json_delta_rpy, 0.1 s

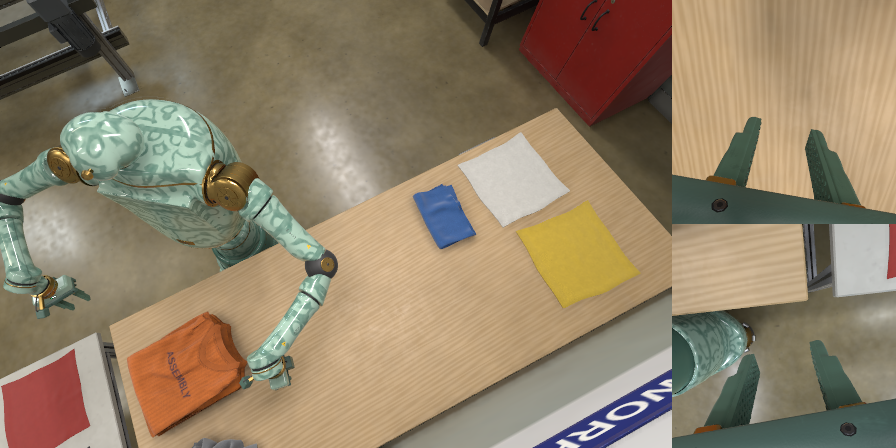R 402 -320 1001, 13 12 -98, 70 -71 0, 46. L 460 410 983, 7 5 -100, -87 -49 -9, 41. Base. Camera 404 668 2189, -33 -16 -93, -21 97 -9

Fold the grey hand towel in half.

{"base": {"forward": 9.8, "left": -15.8, "turn_left": -2.4}}
